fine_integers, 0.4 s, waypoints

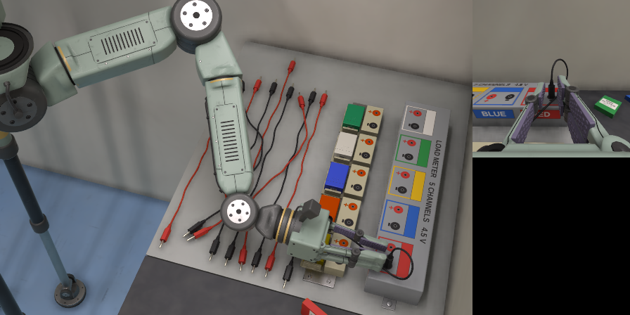R 870 -263 85, 95 -32 -7, -32 -95 0, 22. Base. Camera 621 -873 1084, 1 64 -77, 100 -2 -1
87026,-26284,8458,21230,-3505,19781,2175,0,0,0

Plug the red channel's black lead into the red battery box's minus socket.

84511,-25519,11609,22896,-541,18221,2177,11,-5,-1
